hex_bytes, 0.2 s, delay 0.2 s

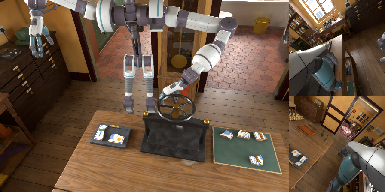R -595 519 1025, 0 100 0, -12 0 -99, 119, tips 21 -14 152, 30 130 154, 6 130 155. L 117 962 1007, -4 100 -1, 99 4 14, 65, tips 21 -15 153, 30 -100 155, 5 -101 155. Base. Camera 1098, -4 67 74, 100 6 0

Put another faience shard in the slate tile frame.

80080080080080080000080080080080080080080080080080080080080080080073C8008008008008008008008008008BB91C800
